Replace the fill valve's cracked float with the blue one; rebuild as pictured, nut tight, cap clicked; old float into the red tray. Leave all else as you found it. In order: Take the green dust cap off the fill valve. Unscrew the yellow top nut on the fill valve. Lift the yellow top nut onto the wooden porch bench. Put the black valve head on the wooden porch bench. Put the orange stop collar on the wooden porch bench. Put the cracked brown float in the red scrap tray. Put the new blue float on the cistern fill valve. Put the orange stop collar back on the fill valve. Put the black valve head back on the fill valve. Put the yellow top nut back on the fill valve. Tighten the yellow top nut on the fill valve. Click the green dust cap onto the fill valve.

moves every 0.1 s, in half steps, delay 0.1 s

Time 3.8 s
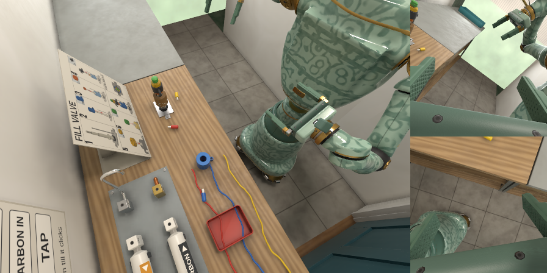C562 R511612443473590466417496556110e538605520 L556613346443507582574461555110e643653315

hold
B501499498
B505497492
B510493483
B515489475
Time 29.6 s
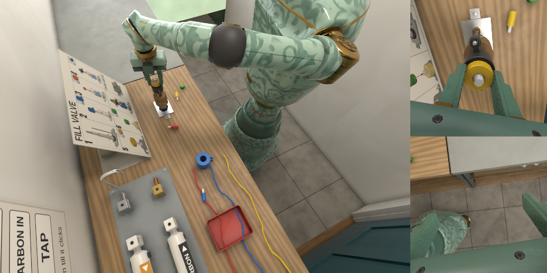C562 R487612498462590481449496586110e544605556 L451641384500600500599500511034e511571347

hold
L501502502500502500511
hold
L500502500
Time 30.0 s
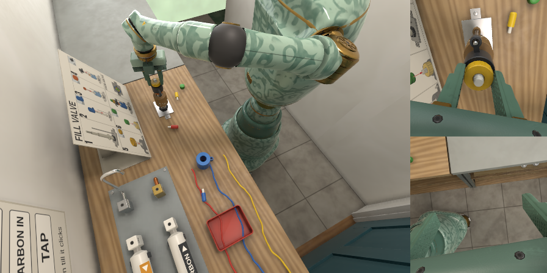C562 R487612498462590481449497586110e544605556 L451642385500600500599500512045e511571347

hold
L502498499501508502500
L502498499501546502500
L502498499500588500500
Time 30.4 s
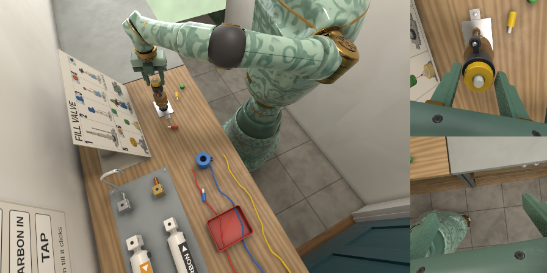C562 R487612498462590481449497586110e544605556 L451642385499600500600501506045e511571347

L500500500500608500500e498522489
L500500500500612500500
L500498500500612500500
L500500500500612500500
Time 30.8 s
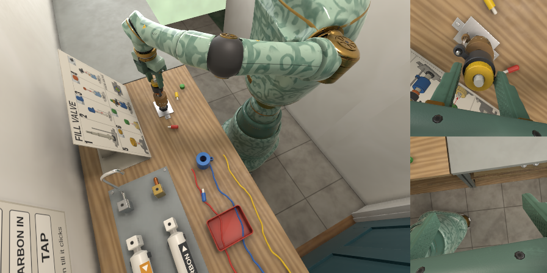C562 R487612498462590481449497586110e544605556 L451642385500600500575500434045e511575344

L500500500499612503500
L502500499499612503500
L502498499500612500500
L500498500500612500500e497520499
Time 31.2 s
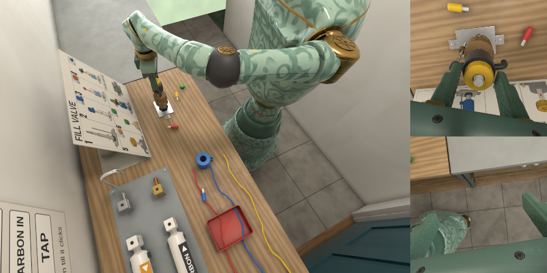C562 R487612498462590481449497586110e544605556 L451642384500600500502500400045e510582342

L500500500498612501500
L500500500498612501500
L502498499500612500500
L502500499500612500500
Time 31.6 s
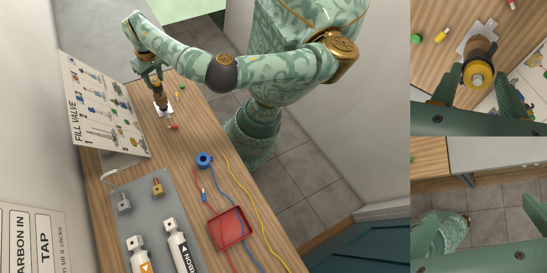C562 R487612498462590481449497586110e544605556 L451642384500600500428500431045e510587342

L500500500499612503500
L500500500499612503500
L502500499498612501500
L502500499498612501500
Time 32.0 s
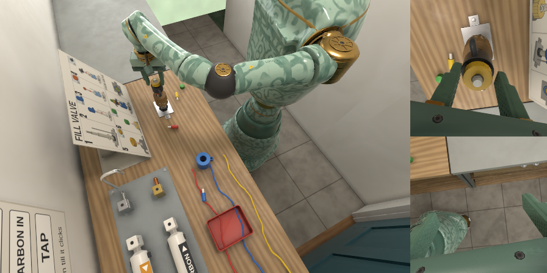C562 R487612498462590481449497586110e544605556 L451642384500600500400500506045e510592342

L500498500498612501500
L500498500498612501500
L501500502500612500500
L501500502500612500500
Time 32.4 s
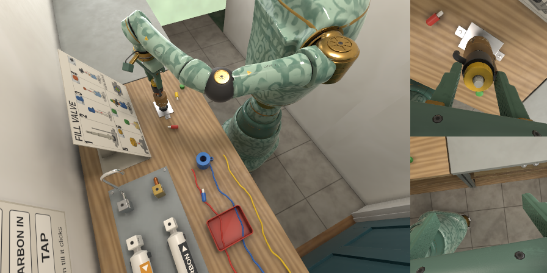C562 R487612498462590481449497586110e544605556 L451642384500600500437500577045e510597343

L500500500498612501500
L499498498499612503500
L502500499499612503500
L502500499498612501500
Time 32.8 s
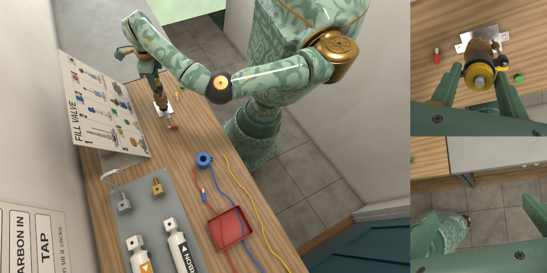C562 R487612498462590481449497586110e544605556 L451642384500600500514500599045e510602345

L500500500498612501500
L500500500500612500500
L500498500498612501500
L502500499498604501500
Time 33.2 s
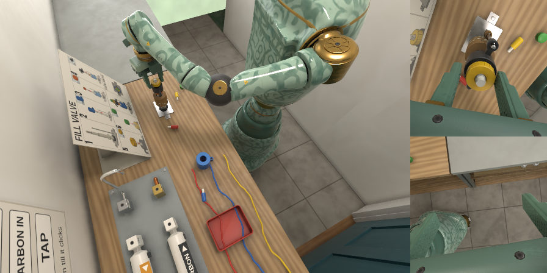C562 R487612498462590481449497586110e544605556 L451642384500600500582500557045e510607347

L500498500500566500500
L500500500500524500500
hold
hold
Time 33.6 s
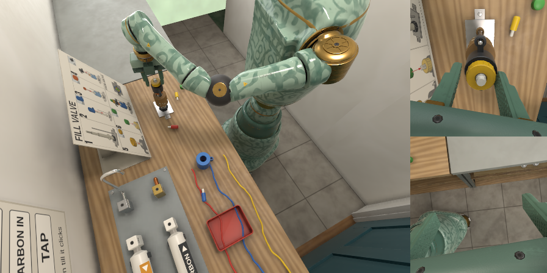C562 R487612498462590481449497586110e544605556 L451642385500600500598500520045e510609349

L502498499500500500460
L502498499500500500460
L502498499500500500461
hold
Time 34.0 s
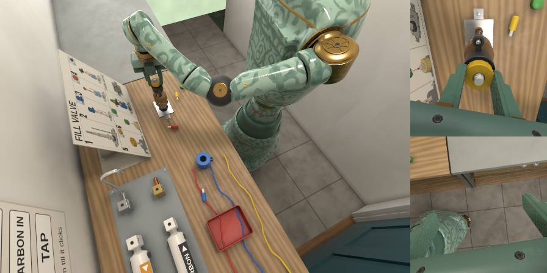C562 R488612498462590481449496586110e544605556 L451642385500600500598500520033e510609349

L496498498500492500500
L497498499500456500500
L497498499500416500500
L497498499500396500500
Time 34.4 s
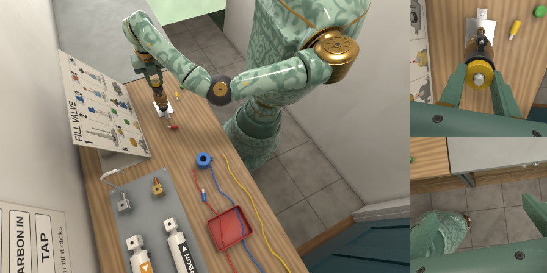C562 R488612498462590481449496586110e544605556 L451642385500600500592500540033e510608348

L497498499500392500500
L496498498500390500500
L496498498502390499500
L496500498502392499500
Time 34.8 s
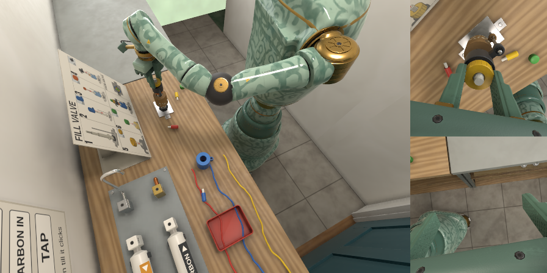C562 R488612498462590481449496586110e544605556 L452642385500600499537501593033e510604345

L496500498502392499500
L496500498502390499500
L496500498502390499500
L496500498503390501500
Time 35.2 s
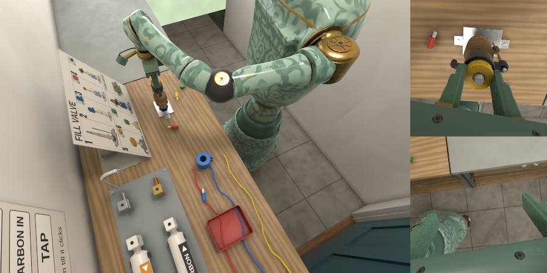C562 R488612498462590481449497586110e544605556 L452642385500600499460501592033e509599344

L496500498503390501500
L496500498503392501500
L498500497503392501500
L498500497503390501500
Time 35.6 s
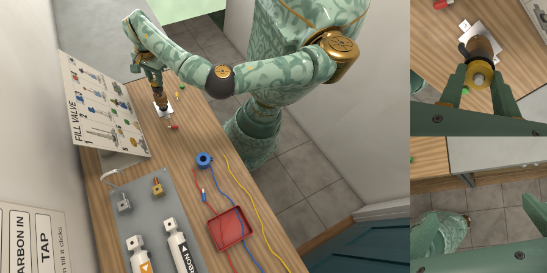C562 R488612498462590481449497586110e544605556 L451641385501600499407501537033e509594343

L498500497503390501500
L498500497503392501500
L499500498501392502500
L501500497500390500500
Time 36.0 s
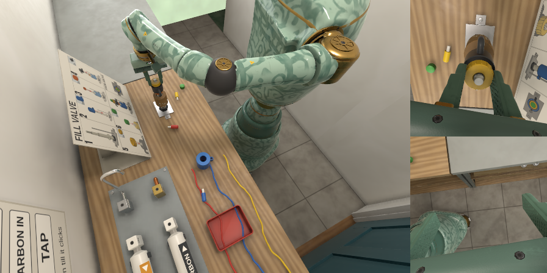C562 R487612498462590481449497586110e544605556 L451641385501600500408501461033e510590342

L501500497500390500500
L501500497500392500500
L502500499500394500500
L502502499500392500500
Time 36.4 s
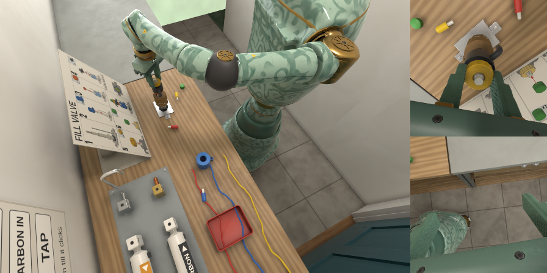C562 R487612498462590481449497586110e544605556 L451641385500600500464500407033e510585342

L502502499500392500500
L502502499502394499500
L503502501502394499500
L503502501502392499500
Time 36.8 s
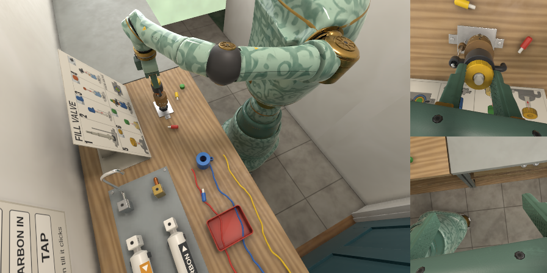C562 R487612498462590481449497586110e544605556 L451641384500600500540500409033e510580343

L503502501502392499500e504470510
L503502501502394499500
L503502501502394499500
L501502502502394499500
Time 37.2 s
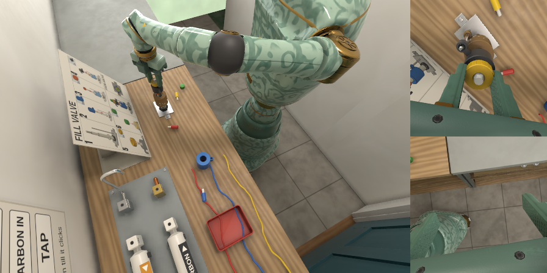C562 R487612498462590481449497586110e544605556 L451641384500600500593500464033e511574345

L501502502502400499500
L501502502502436499500
hold
L501502502500496500500
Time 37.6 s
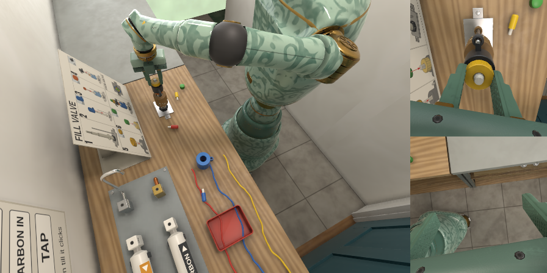C562 R488612498462590481449497586110e544605556 L451641384500600499598500521033e512570347

hold
hold
L501502502502502499512
hold
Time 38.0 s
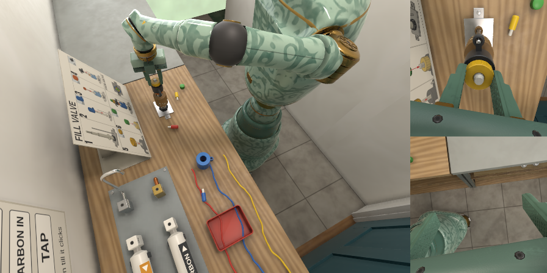C562 R487612498462590481449497586110e544605556 L451641384500600499598500522038e512570347

L500500500500508500500
L500498500501544502500
L500498500501584502500
L502500499500604500500e496520490
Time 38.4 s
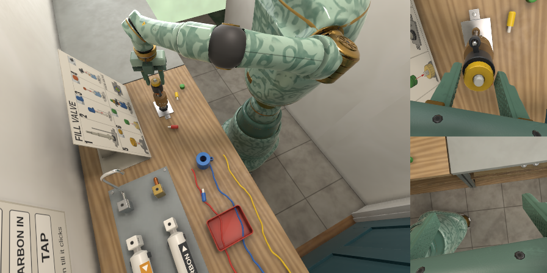C562 R487612498462590481449497586110e544605556 L451641385500600500600500500045e511571347

L500500500498608501500
L500498500499606503500
L502500499501606502500
L502500499500606500500
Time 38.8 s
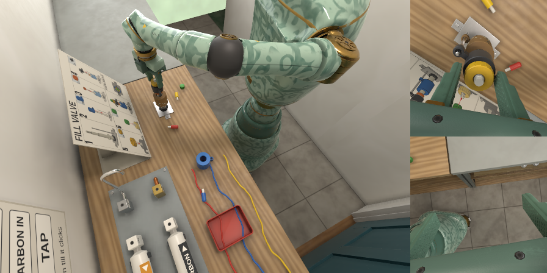C562 R487612498462590481449497586110e544605556 L451641384499600500571501429045e511576344

L500500500498608501500
L500498500498606501500
L500500500500606500500
L500500500500606500500e499520498
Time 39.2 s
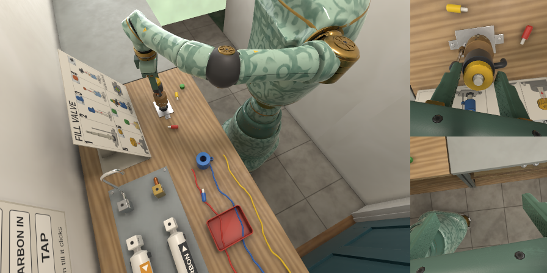C562 R487612498462590481449497586110e544605556 L451641384500600500500500400045e510582342

L500500500498606501500
L502498499498608501500
L502498499500608500500
L502500499500606500500
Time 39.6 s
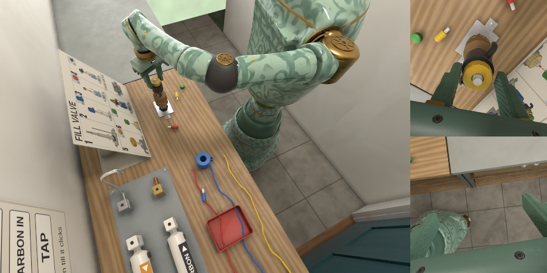C562 R487612498462590481449497586110e544605556 L451641384500600500429500430045e510586342

L500500500498606501500
L500500500499606503500
L500500500501606502500
L500498500500606500500
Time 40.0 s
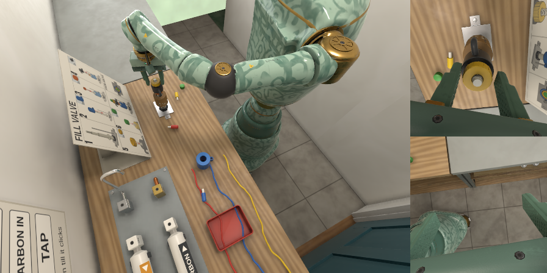C562 R487612498462590481449497586110e544605556 L451641384500600500400500500045e510592342

L500498500498608501500
L501500502498608501500
L502500499498606501500
L502500499498606501500
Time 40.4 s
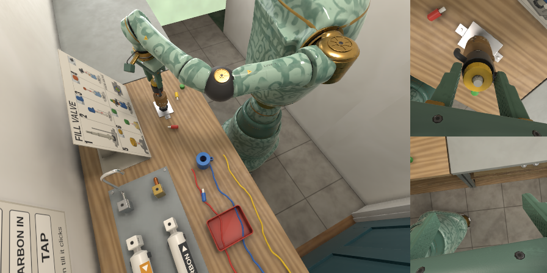C562 R487612498462590481449497586110e544605556 L451641384501600500430501571045e509596343

L500498500499606503500
L500500500501606502500
L500500500500606500500
L500500500498608501500
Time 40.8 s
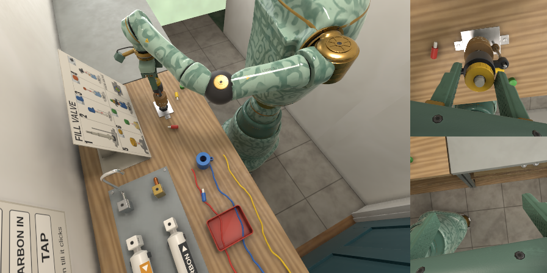C562 R487612498462590481449497586110e544605556 L451641384500600500500500600045e510601344

L500500500498608501500
L502498499498606501500
L502498499500606500500
L500498500500606500500
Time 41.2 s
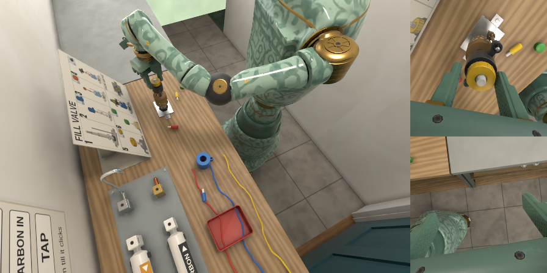C562 R487612498462590481449497586110e544605556 L451641384500600500571500570045e510605347

L500500500498600501500
L500500500499564503500
hold
L502500499500502500500
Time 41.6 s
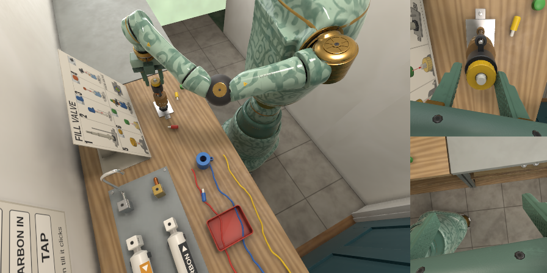C562 R487612498462590481449497586110e544605556 L451641384499600500598501520045e510609349

hold
L500498500500500500460
L500498500500500500460
L500498500500498500462
hold
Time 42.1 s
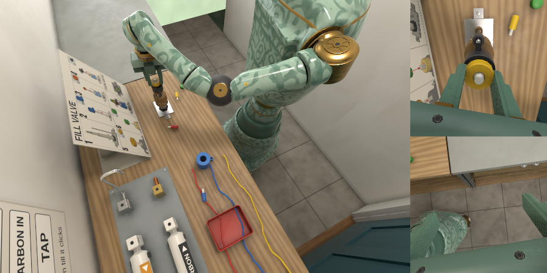C562 R488612498461590481449496586110e544605556 L451641384500600500598500520033e510609349

L497498499500492500500
L497498499500456500500
L497498499500416500500
L497498499500396500500
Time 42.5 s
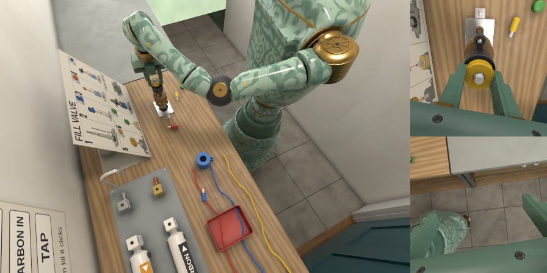C562 R488612498462590481449496586110e544605556 L452641384500600500595500532033e510608348

L496498500502392499500
L494498499502390499500
L494498499502390499500
L494498499502390499500
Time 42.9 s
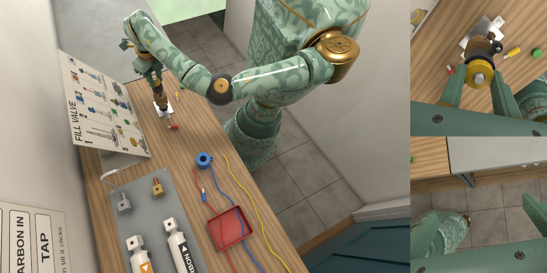C562 R488612498461590481449496586110e544605556 L452641385500600499546501589033e510604345

L494498499502390499500
L493498497502390499500
L495500496502392499500
L495500496501392502500
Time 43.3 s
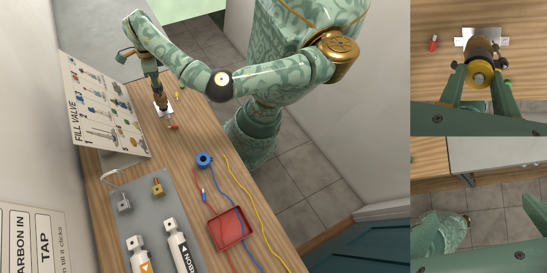C562 R488612498462590481449496586110e544605556 L452641385501600500469500595033e509599344

L495500496498398501500
L495500496498434501500
L497500495498474501500
hold
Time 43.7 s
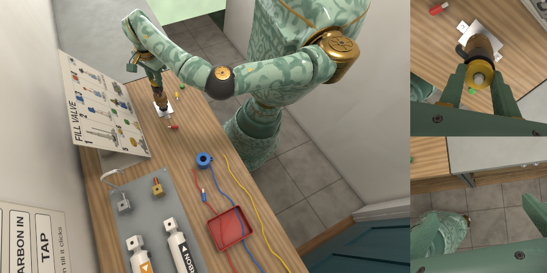C562 R488612498462590481449497586110e544605556 L451641385501600500417501556033e509595343

hold
L498498497
L499494498
L499492498
L499492498
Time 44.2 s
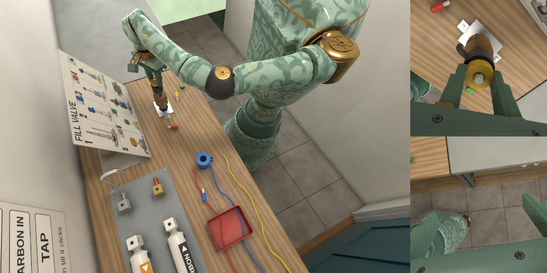C562 R487612498462590481449497586110e544605556 L451641385501600500416500554033e509594343

hold
hold
hold
L500476500
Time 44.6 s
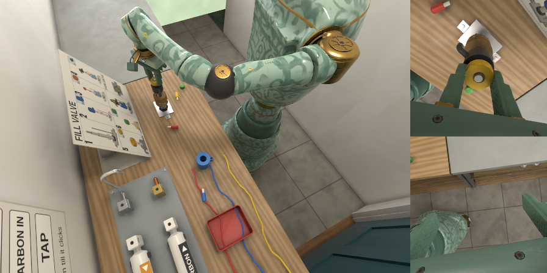C562 R487612498462590481449497586110e544605556 L451640385500600500416500554033e509594343

L502456499
L510454505500506500500
L523470514500512500500
L541496524500522500500
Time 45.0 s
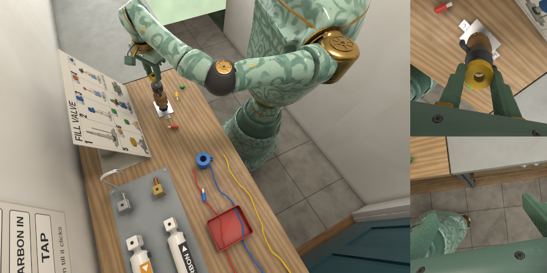C562 R487612498462590481449497586110e544605556 L452633385500600500417500555033e509590343

L557522530500530500500
L563536536500534500500
L563542536501536497500
L556548533501536497500
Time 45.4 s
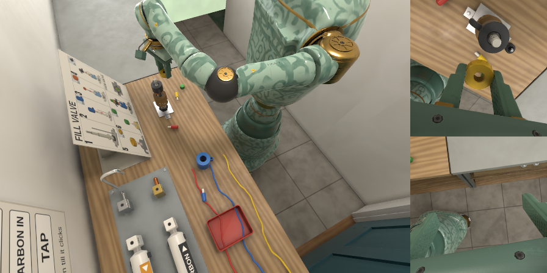C562 R487612498462590481449497586110e544605556 L462636391499600500429500571033e511593338

L551556529499534498500
L541560524500534500500
L534562521500536500500
L530566517500536500500e512566504
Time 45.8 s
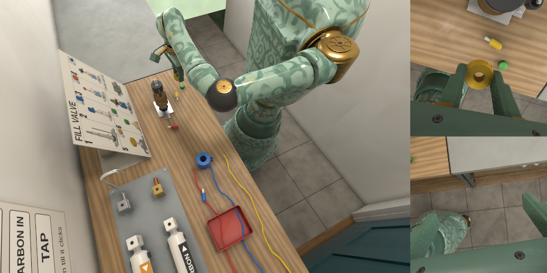C562 R487612498462590481449497586110e544605556 L473647398500600499450500586033e512602337

L526570515500536500500
L522574512500534500500
L521578511500534500500
L521578511501534502500
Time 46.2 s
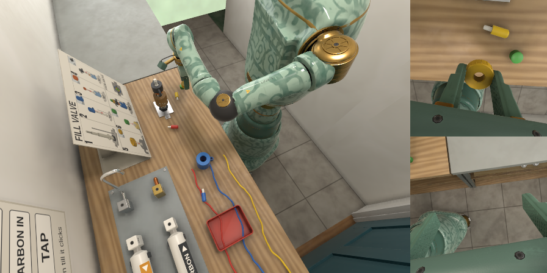C562 R487612498462590481449497586110e544605556 L478662401500600500474501597033e515616339

L519574512501532502500
L511562507500520500500
L507548503500508500500
L503532501
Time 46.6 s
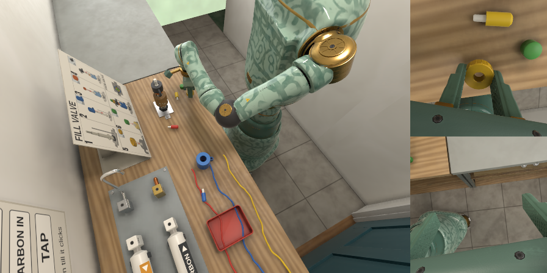C562 R487612498462590481449497586110e544605556 L482678403500600500495500600033e519628341

L500522500
L500510500
hold
hold
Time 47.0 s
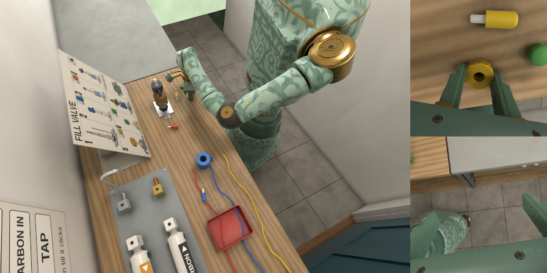C562 R487612498462590481449496586110e544605556 L482683403500600500496500600033e521631342

L502504499
L502506499
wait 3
L502504499
L502502499500500500520
hold
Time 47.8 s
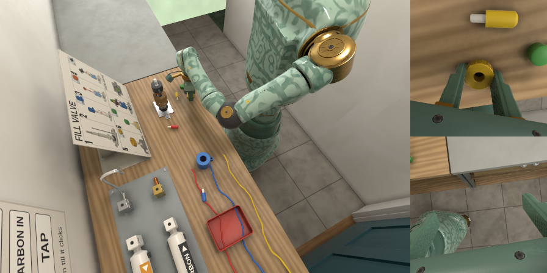C562 R487612498462590481449497586110e544605556 L482683403500600500496500600035e521631342

L500500500
hold
L500496500
L499476498
L498452497501500502500e492478491
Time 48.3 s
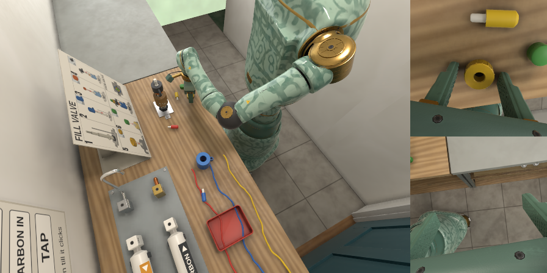C562 R487612498462590481449497586110e544605556 L482683403500600499496501600053e521631342

L494440490502504511500e496478479
L488442484504510521500
L481444477505512530500
L478446473504512533500
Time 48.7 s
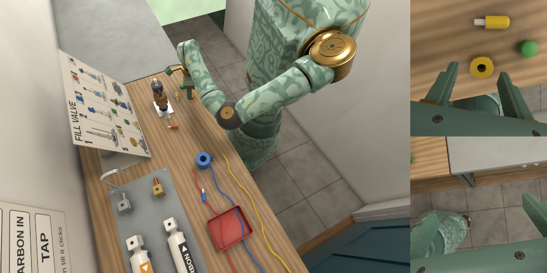C562 R487612498462590481449497586110e544605556 L481672401492600501500499600053e520626337

L478448473505514535500
L478448473505514535500
L476448473505514535500
L473448472505514535500
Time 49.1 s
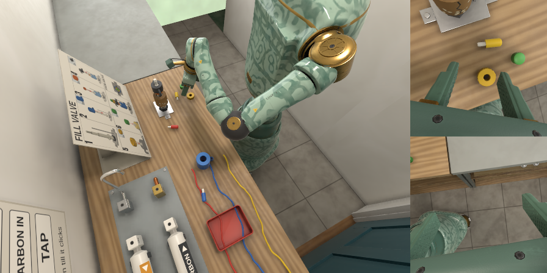C562 R487612498462590481449497586110e544605556 L476661396468594507510496599053e524626328

L471450473505514535500
L468450473506514536510
L465452475506514536500
L462454474506514536500
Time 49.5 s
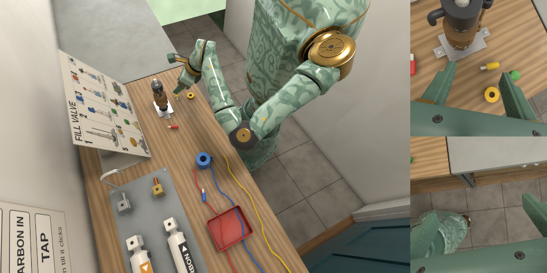C562 R487612498462590481449497586110e544605556 L469650390446583516522496598063e530627320

L461456475505516535500e537516472
L461458475505514535500
L464464477506512532500
L472472482504510526500
